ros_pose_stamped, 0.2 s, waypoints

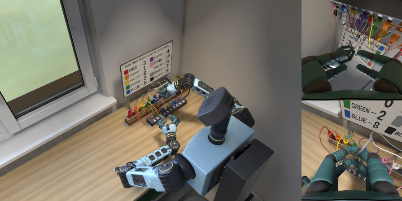R 594 -176 212, 65 35 -67, 49 -87 2, 0, tips 19 -4 131, 19 6 132, -19 8 131, -19 -7 131. L 464 -110 148, 82 -57 6, 55 76 -34, 20, tips 19 18 109, 19 -18 109, -19 -18 109, -19 18 110. Base. Camera -267 610 1294, 55 -45 -70, -64 -77 -2
right_pose: {position: {x: 0.5944, y: -0.1760, z: 0.2120}, orientation: {x: -0.883, y: -0.235, z: -0.395, w: 0.093}}
right_gripper: {position: 0.0000}
right_thumb: {thumb_x: 0.0187, thumb_y: -0.0044, thumb_z: 0.1314}
right_index: {index_x: 0.0186, index_y: 0.0060, index_z: 0.1325}
right_middle: {middle_x: -0.0186, middle_y: 0.0083, middle_z: 0.1311}
right_ring: {ring_x: -0.0186, ring_y: -0.0074, ring_z: 0.1313}
left_pose: {position: {x: 0.4635, y: -0.1096, z: 0.1483}, orientation: {x: 0.086, y: 0.680, z: -0.333, w: 0.647}}
left_gripper: {position: 0.0197}
left_thumb: {thumb_x: 0.0186, thumb_y: 0.0181, thumb_z: 0.1092}
left_index: {index_x: 0.0186, index_y: -0.0179, index_z: 0.1095}
left_middle: {middle_x: -0.0186, middle_y: -0.0183, middle_z: 0.1092}
left_ring: {ring_x: -0.0186, ring_y: 0.0183, ring_z: 0.1095}
base: {forward: 0.0000, left: 0.0000, turn_left: 0.000}

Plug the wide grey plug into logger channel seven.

right_pose: {position: {x: 0.6231, y: -0.2221, z: 0.2155}, orientation: {x: -0.891, y: -0.092, z: -0.443, w: 0.041}}
right_gripper: {position: 0.0003}
right_thumb: {thumb_x: 0.0187, thumb_y: 0.0086, thumb_z: 0.1250}
right_index: {index_x: 0.0186, index_y: -0.0146, index_z: 0.1217}
right_middle: {middle_x: -0.0186, middle_y: -0.0097, middle_z: 0.1221}
right_ring: {ring_x: -0.0186, ring_y: 0.0108, ring_z: 0.1224}
left_pose: {position: {x: 0.4926, y: -0.0387, z: 0.1378}, orientation: {x: 0.105, y: 0.746, z: -0.128, w: 0.645}}
left_thumb: {thumb_x: 0.0186, thumb_y: 0.0176, thumb_z: 0.1094}
left_index: {index_x: 0.0186, index_y: -0.0176, index_z: 0.1094}
left_middle: {middle_x: -0.0186, middle_y: -0.0189, middle_z: 0.1096}
left_ring: {ring_x: -0.0186, ring_y: 0.0177, ring_z: 0.1094}
